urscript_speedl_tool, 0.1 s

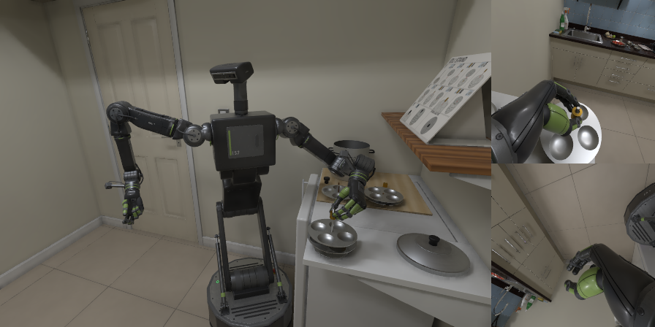R -506 518 863, 26 -3 -97, 2 100 -2, 17, tips 14 31 124, 24 63 125, 6 63 125, -10 41 66, -21 39 60. L 288 456 740, -70 71 -9, -12 1 99, 15, tips 15 -31 124, 24 -61 126, 6 -61 125, -10 -43 56, -22 -42 51. Base. Camera 1450, -1 34 94, 100 4 0

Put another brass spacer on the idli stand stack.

speedl(in_tool([0.000, 0.000, 0.000, 0.00, 0.00, 0.00]), a=5) # right
rq_move(210) # right
set_thumb([0.000, 0.000, 0.000]) # right
set_index([0.000, 0.000, 0.000]) # right
set_middle([0.000, 0.000, 0.000]) # right
set_ring([0.000, 0.000, 0.000]) # right
set_little([0.000, 0.000, 0.000]) # right
speedl(in_tool([-0.083, 0.008, 0.089, -0.06, 0.00, 0.06]), a=5) # left
rq_move(254) # left
set_thumb([0.000, -0.013, -0.001]) # left
set_index([-0.010, 0.015, 0.003]) # left
set_middle([0.000, 0.000, 0.000]) # left
set_ring([0.000, 0.000, 0.000]) # left
set_little([0.000, 0.000, 0.000]) # left
set_base([0.000, 0.000, 0.00])
